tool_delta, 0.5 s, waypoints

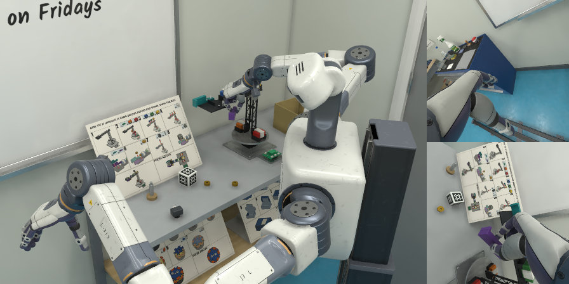R 87 764 1639, 7 94 34, -99 3 14, 0, tips 16 37 124, 16 59 125, 7 45 62, -10 43 55, -22 42 51. L -332 707 814, 0 100 0, 98 0 -19, 96, tips 15 12 123, 21 -106 124, 4 -106 125, -13 -107 122, -28 -104 102. Base. Camera 1039, 1 48 87, 100 -1 0

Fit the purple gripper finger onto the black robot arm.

R491547441517501551500t502514495i503486495m500500500r500500500l500500500 L500500500
